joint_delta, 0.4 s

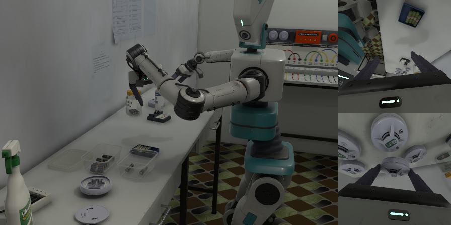R joints 106 87 -114 92 -93 39 -154, 560 -540 90, 69 2 -72, 24 94 25, 102. L joints 83 58 -61 98 122 -93 -28, 426 181 220, -11 -60 -79, 95 17 -26, 116. Torso joints 367. Base. Camera 0 1657 648, 23 -92 -30, -97 -25 2

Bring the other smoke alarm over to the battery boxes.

R556624494677604550637490 L498501500502499502499500 T502 B500500500
